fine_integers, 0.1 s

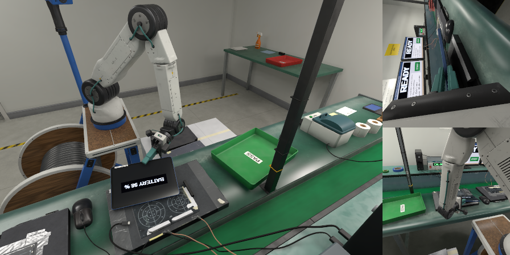R 321 -434 839, -80 -54 -25, 7 34 -94, 8. Camera 233 -1031 1394, 37 74 -56, 89 -45 0
32133,-43353,83931,-7330,-19127,12908,845

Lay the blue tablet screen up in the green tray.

32508,-41855,86126,-7354,-19052,13002,0
